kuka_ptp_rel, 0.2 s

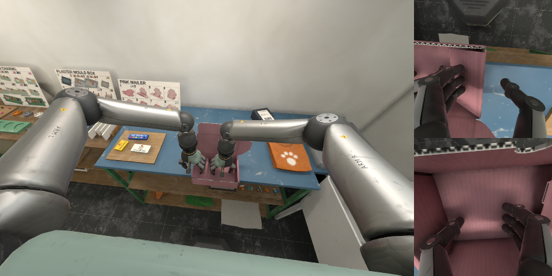R joints 82 11 -112 83 -65 -5 72, 508 -35 840, 1 0 -100, -1 100 0, 71, tips 0 -45 145, 23 43 146, 0 44 146, -23 44 146. L joints 89 27 -113 102 -65 -5 72, 481 116 892, 0 -4 -100, 1 100 -4, 66, tips 0 42 145, 23 -42 147, 0 -42 147, -23 -41 146. Torso joints 815. Base. Head 6 49. Camera 130 9 1539, 65 7 -75, 10 -99 0

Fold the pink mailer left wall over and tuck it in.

R: GRIP(70.7)
L: PTP_REL {A1 -0.47, A2 -1.38, A3 -0.46, A4 -1.10, A5 -0.67, A6 -0.54, A7 0.44}
L: GRIP(67.1)
L: SET_index({index_x 0.0, index_y 0.9, index_z -1.3})
L: SET_middle({middle_x 0.0, middle_y 0.1, middle_z -1.3})
